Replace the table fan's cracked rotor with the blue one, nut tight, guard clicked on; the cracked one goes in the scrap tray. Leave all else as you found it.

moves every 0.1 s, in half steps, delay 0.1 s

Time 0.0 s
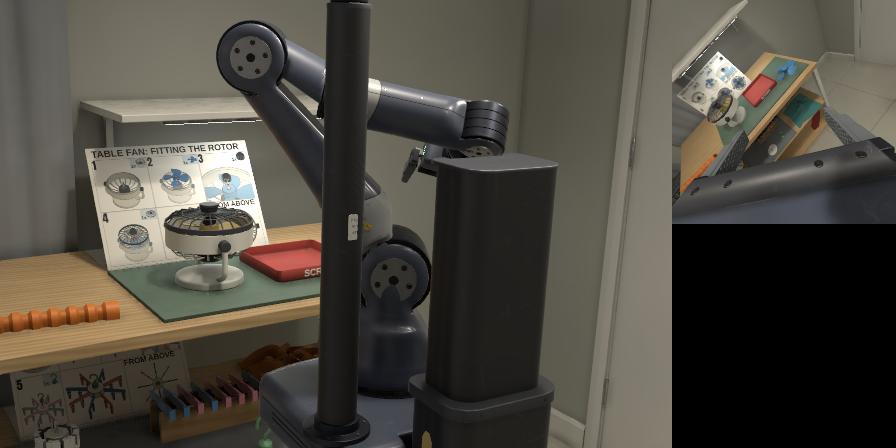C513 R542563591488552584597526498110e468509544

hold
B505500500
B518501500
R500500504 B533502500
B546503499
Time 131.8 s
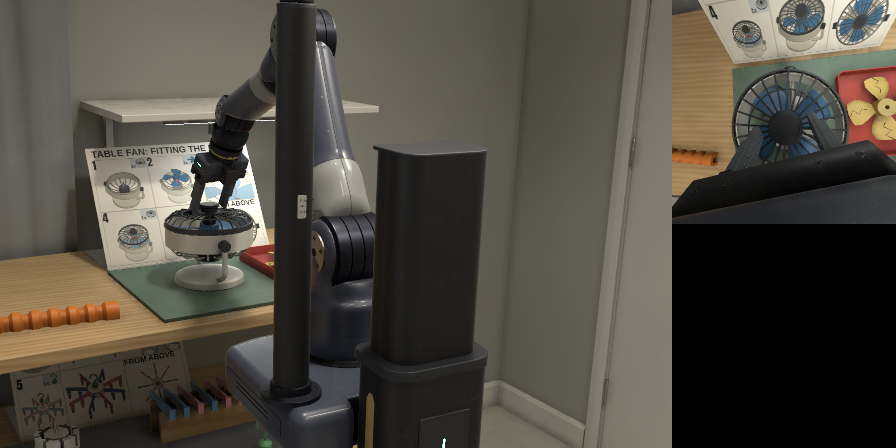C513 R430597690471590531573500568065e483504605

R504444498500500500540
R513424489500500500540
R523422477500500500534
R536426466
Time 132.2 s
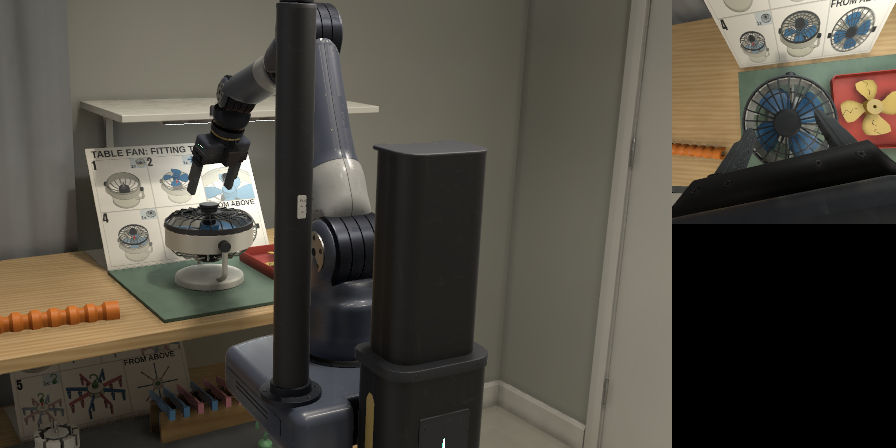C513 R432584688471590531573500568089e485501601

R546440454
R555454447
R559466445
R553476451
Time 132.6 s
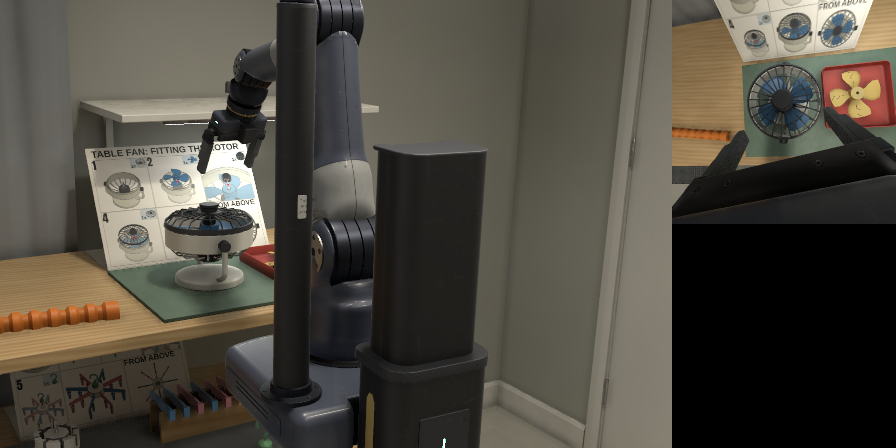C513 R442572678471590531573500568110e493496588

R542484458
R527492473
R513496489
R504500498
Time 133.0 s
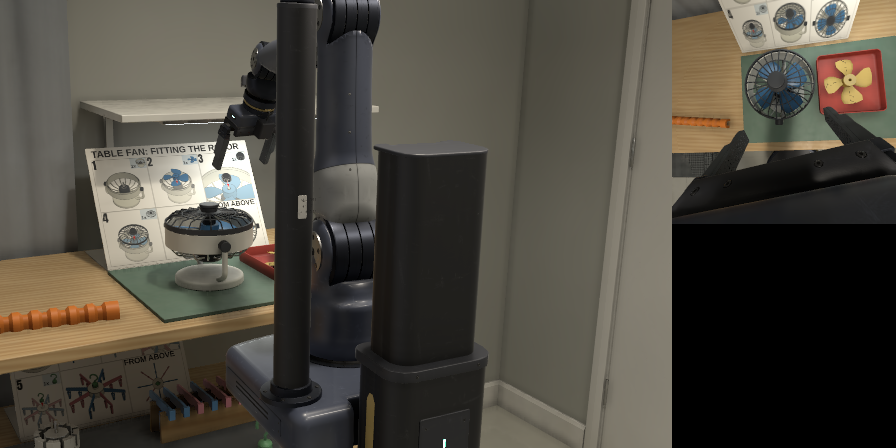C513 R450569671471590531573500568110e499494577

hold
hold
hold
hold
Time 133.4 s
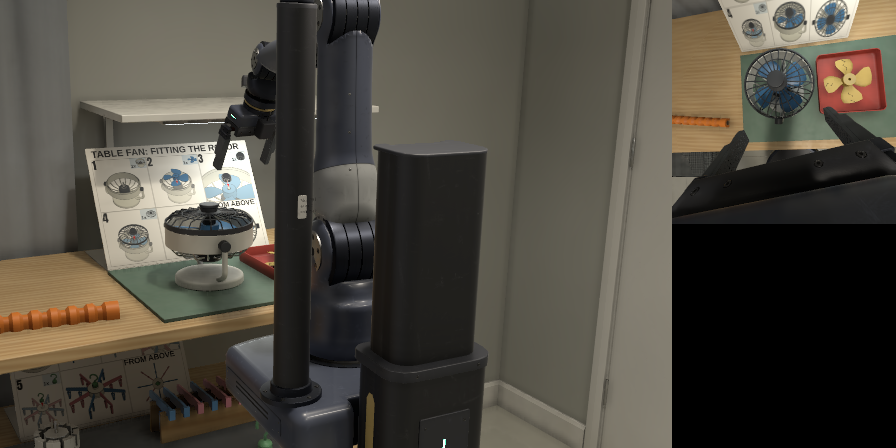C513 R450569671471590531573500568110e499494577

hold
hold
R500500500
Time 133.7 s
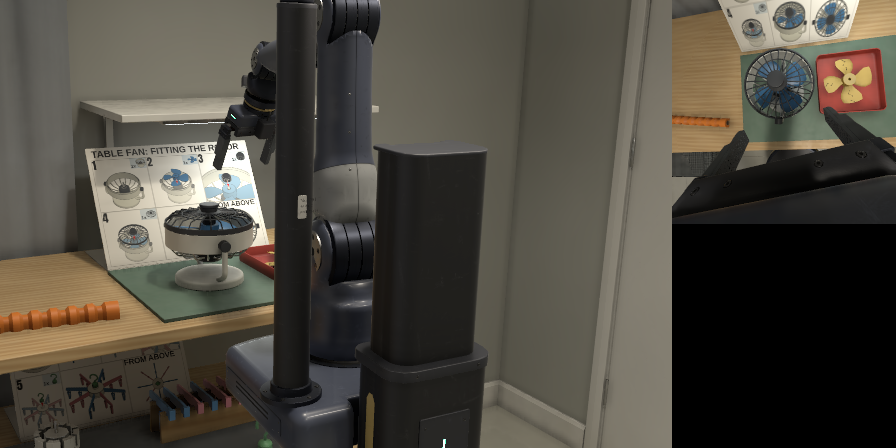C513 R450569671471590531573500568110e499494577

hold
hold
hold
hold
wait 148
done
